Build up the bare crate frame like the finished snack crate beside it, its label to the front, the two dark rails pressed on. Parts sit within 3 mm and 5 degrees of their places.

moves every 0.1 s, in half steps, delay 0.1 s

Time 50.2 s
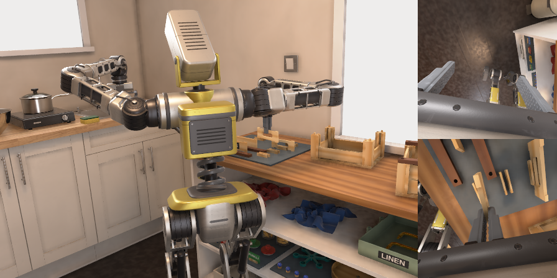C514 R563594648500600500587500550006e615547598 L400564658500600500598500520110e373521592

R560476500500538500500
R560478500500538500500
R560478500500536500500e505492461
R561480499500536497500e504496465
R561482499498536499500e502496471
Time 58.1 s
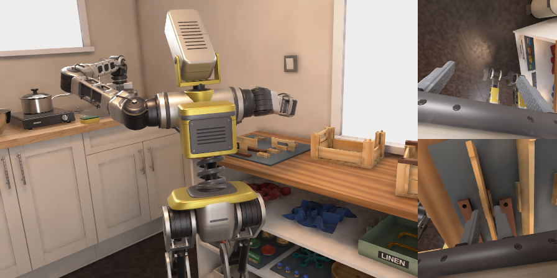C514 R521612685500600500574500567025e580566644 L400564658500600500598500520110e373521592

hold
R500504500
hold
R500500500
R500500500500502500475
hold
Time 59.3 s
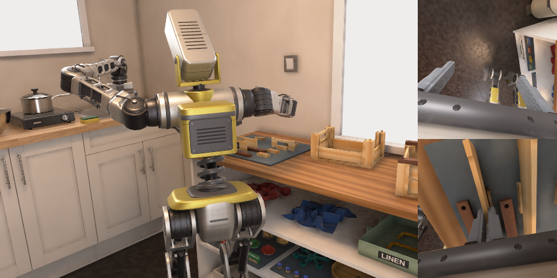C514 R521613685500600500575500566006e580566644 L400564658500600500598500520110e373521592

R504424498
R526426482500498500500e526456492
R555438464e555454471
R575452451500498500500e572468452
R581464446499496502500e572480442
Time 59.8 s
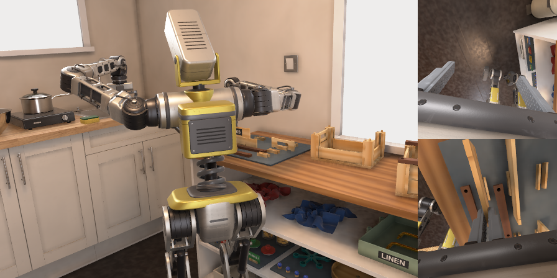C514 R529594680500600501574499567006e589556639 L400564658500600500598500520110e373521592

R584472446497496500500
R585476444498496499500
R586480442
R586482442500498500500
R585482444498498499500
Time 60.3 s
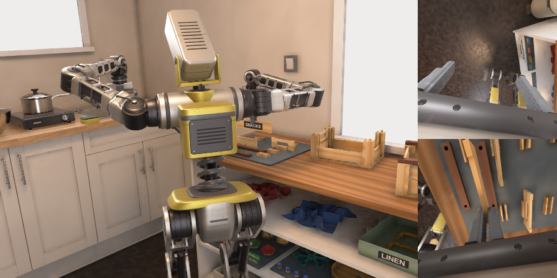C514 R549588667500600501572500569006e604552624 L400564658500600500598500520110e373521592

R585484444498496499500
R586486442
R588486444500498500500
R588486444500498500500
R586488442498496499500
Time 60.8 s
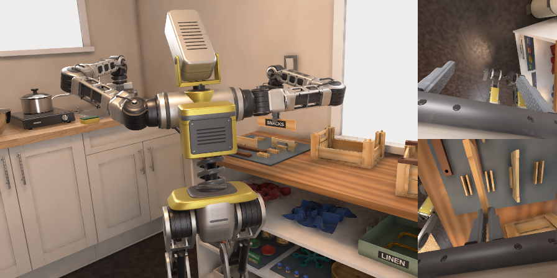C514 R573584652500600501570500571006e615547596 L400564658500600500598500520110e373521592

R586490442
R588490444500498500500
R588492444499496502500
R586494442e480472410
R586496442498498499500e474464418
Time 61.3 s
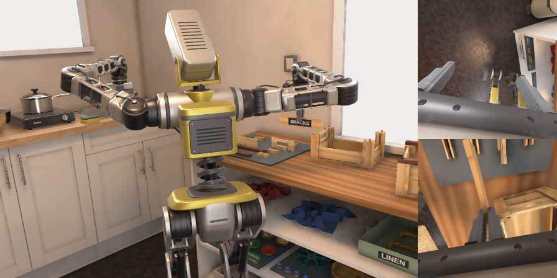C514 R598581635499600500568500574006e614540564 L400564658500600500598500520110e373521592

R586496442501496498500
R585500444
R587504445500498500500
R577510451498498499500
R564514458
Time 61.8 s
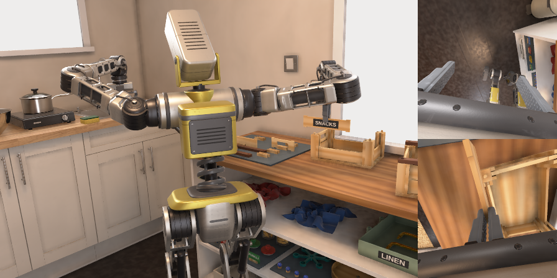C514 R621581620499600500566500575006e608538549 L400564658500600500598500520110e373521592

R542518471498498499500
R525520484
R512512494
R504504498
hold
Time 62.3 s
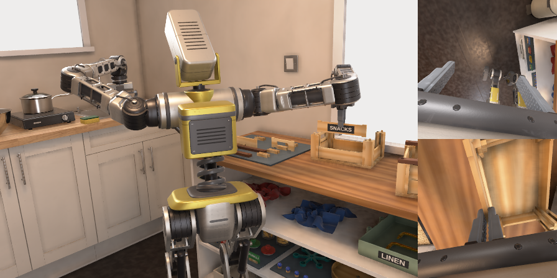C514 R630585614500600500565500576006e607538546 L400564658500600500598500520110e373521592

hold
R499508502500498500500
R499516502
R499520502503498500500e499512494
R500520500e499512494
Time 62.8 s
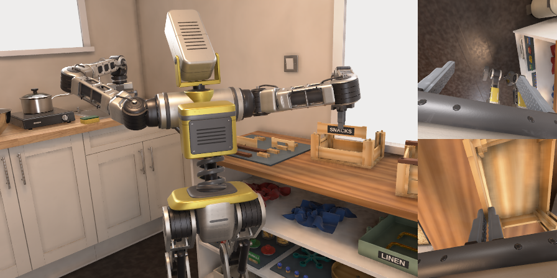C514 R630587614500600500565500576006e607538546 L400564658500600500598500520110e373521592

R500530500500500500500e501512498
R500542500
R500548500
R500544500
R500532500
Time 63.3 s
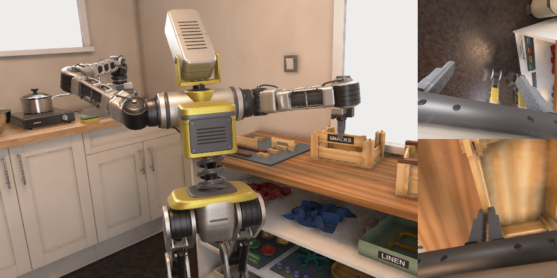C514 R630598614500600500565500576006e607541546 L400564658500600500598500520110e373521592

R500520500
hold
R500502500
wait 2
R500500500500500500519
hold
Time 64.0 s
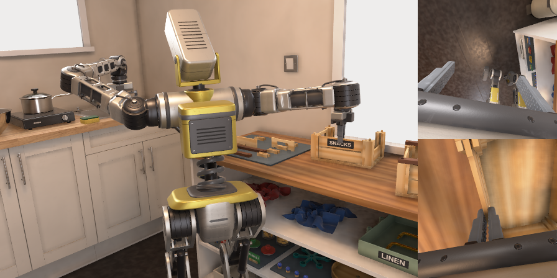C514 R630601614500600500565500576006e607542546 L400564658500600500598500520110e373521592

hold
hold
R500490500
R500474500
R496456505
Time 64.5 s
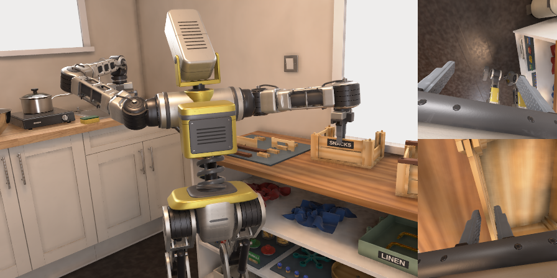C514 R630600614500600500564500576025e607542546 L400564658500600500598500520110e373521592

R490440510e504494511
R475444529500502500500
R455462556500504500500
R439484574500506500500
R434498580500506500500
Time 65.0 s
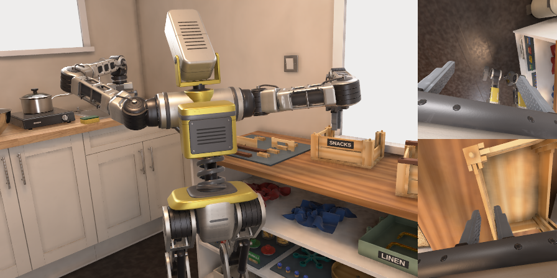C514 R624587621500600500566500575025e609539551 L400564658500600500598500520110e373521592

R435506579500506500500
R435510579e524516578
R435514579502504501500
R435518579502506501500
R435522579500506500500
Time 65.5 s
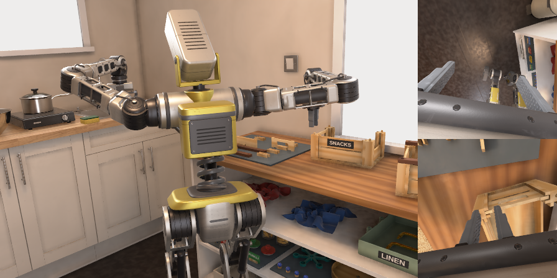C514 R607589642500600500569500572025e616541571 L400564658500600500598500520110e373521592

R436524577500504500500
R438528576500504500500
R439532574500506500500
R444538568
R454540558502504501500
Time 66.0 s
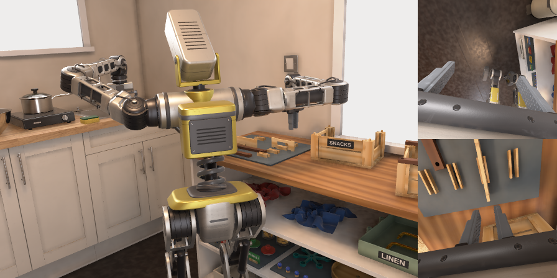C514 R588597665500600499573500568025e614548600 L400564658500600500598500520110e373521592

R467538540
R481532526503502500500
R492522511
R498512503
hold
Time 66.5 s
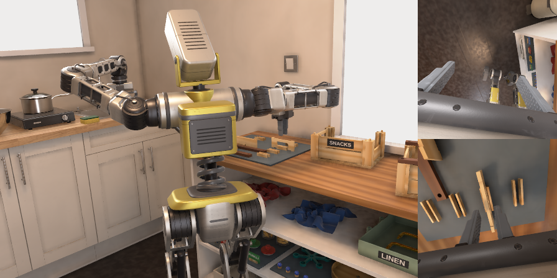C514 R582605672500600500574500567025e612552607 L400564658500600500598500520110e373521592

hold
R500498500
hold
hold
R500498500
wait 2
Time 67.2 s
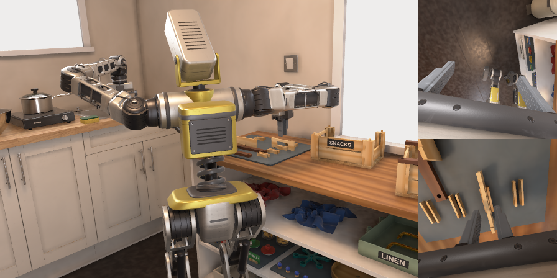C514 R582605672500600501574500567025e612552607 L400564658500600500598500520110e373521592

hold
R498512499
R498526499497502500500
R498534499
R500536500
R500530500
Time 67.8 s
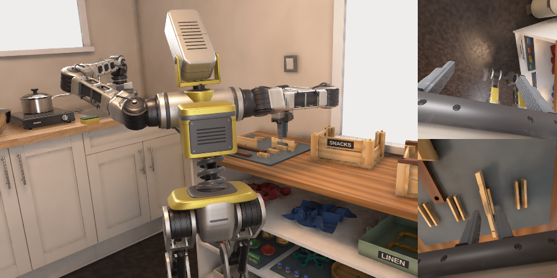C514 R581610672500600499575501566025e612552607 L400564658500600500598500520110e373521592

R500520500
R500510500
hold
hold
hold
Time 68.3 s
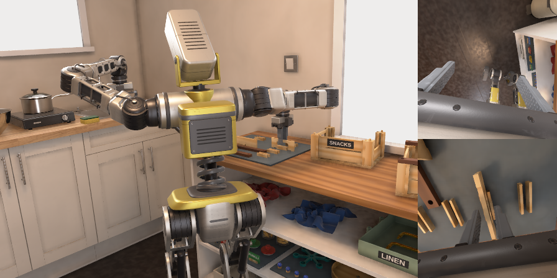C514 R581614672500600499575501566025e612553608 L400564658500600500598500520110e373521592

R500500500500500500475
hold
hold
hold
R500490500
R500472500
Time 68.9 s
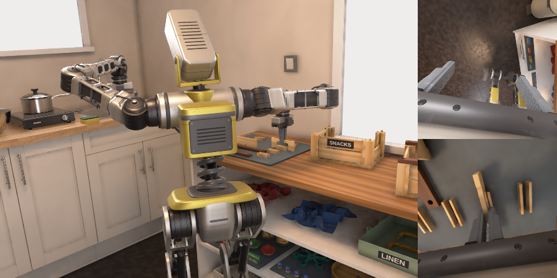C514 R581614672500600499575501566006e612553608 L400564658500600500598500520110e373521592

R500448500
R500426500
R506414495500510500500
R522410484500524500500
R541420469498534499500
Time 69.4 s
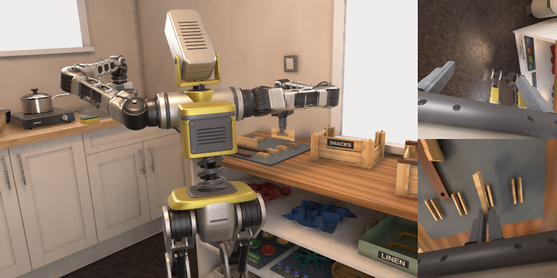C514 R582597671500600500578500562006e613550606 L400564658500600500598500520110e373521592

R559436455498538499500
R571452446500538500500
R578462444500538500500
R580472440500538500500e510488430
R580480440498538499500
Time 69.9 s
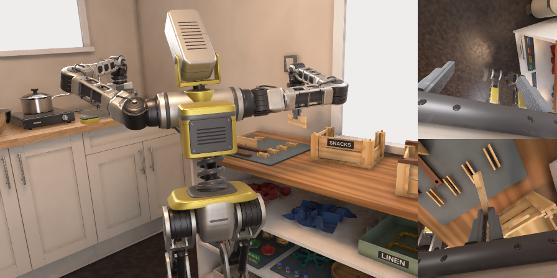C514 R598583660500600500593500536006e616545593 L400564658500600500598500520110e373521592

R582486439498538499500
R583490437498538499500
R583492437500536500500e492464431
R583494440500536500500e487454438
R583496440501538498500e487466448
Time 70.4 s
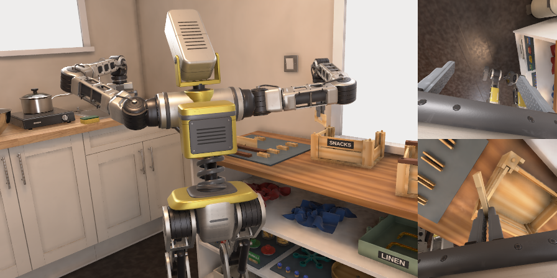C514 R622579642499600499600501498006e615538571 L400564658500600500598500520110e373521592

R582500439501538498500e489488454
R583502437498538499500
R584504438498538499500
R583508440498538499500
R582512439501536498500
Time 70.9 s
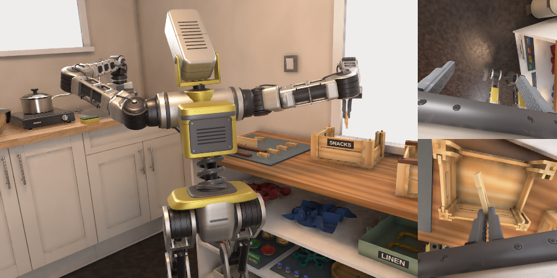C514 R642579627499600499594500466006e613536563 L400564658500600500598500520110e373521592

R576514442501534498500
R570514448500532497500
R556518459498526499500
R538520473500518500500
R520516487500512500500
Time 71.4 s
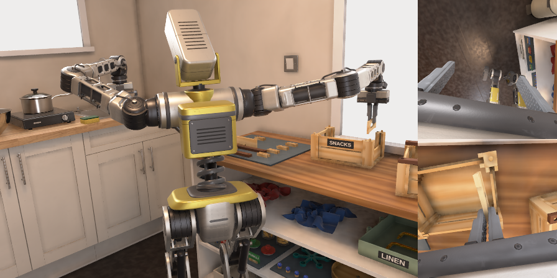C514 R662583612500600500579500438006e613536561 L400564658500600500598500520110e373521592

R508506493
R501500498
hold
hold
R499510502e501510498
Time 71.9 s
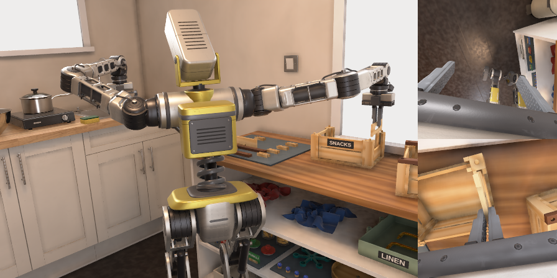C514 R664585611500600500576500435006e613536561 L400564658500600500598500520110e373521592

R500518503
R500520503
R500518500
R500530500
R500542500
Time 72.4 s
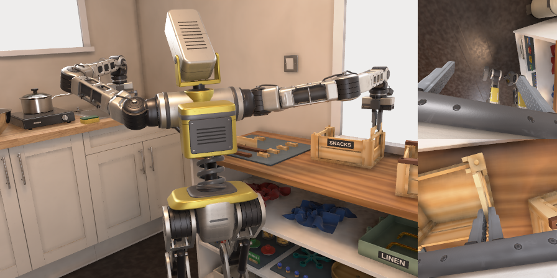C514 R664589611500600500576500435006e613538561 L400564658500600500598500520110e373521592

R500548500
R500544500
R500532500
R499520502
hold
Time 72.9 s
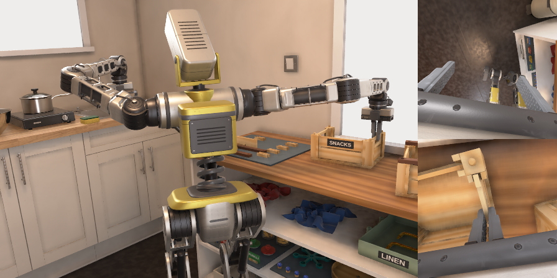C514 R664600611500600500576500435006e613540561 L400564658500600500598500520110e373521592

R500502500
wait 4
R500502500
hold
hold
R500502500500500500519
hold
hold
